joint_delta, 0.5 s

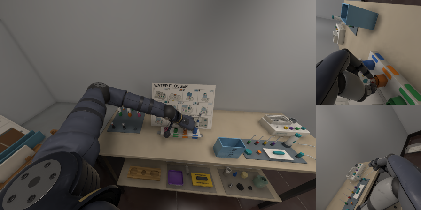R joints -37 32 77 129 99 -56 54, 338 -471 290, 71 67 -21, 69 -72 3, 96, tips 15 -12 123, 21 106 124, 4 106 125, -13 107 122, -28 104 102. L joints 94 51 -113 107 57 -29 -9, 585 168 65, 51 17 -85, -28 96 3, 3, tips 15 -33 125, 16 -57 125, 7 -45 63, -10 -42 56, -22 -41 51. Torso joints 640. Base. Head 36 36. Camera 121 51 567, 66 47 -59, 58 -81 0

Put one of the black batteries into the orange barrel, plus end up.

R500500500500499500501500 L500500499499501500499503t500503500i500497500m500500500r500500500l501501500 B500500500 E500500
